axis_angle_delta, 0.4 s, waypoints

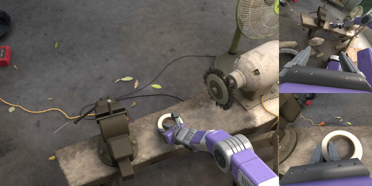R 466 -671 23, 61 -46 -64, -61 -80 0, 23. L 419 64 339, 7 -83 -55, -90 -29 32, 94. Camera 360 107 1325, 16 -58 -80, -97 -26 0

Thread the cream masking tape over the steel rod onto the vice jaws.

right position: 0.1 0.1 2.5; rotation: -0.71 0.34 0.62 0.1; gripper: 0.0
left position: 0.0 0.0 0.0
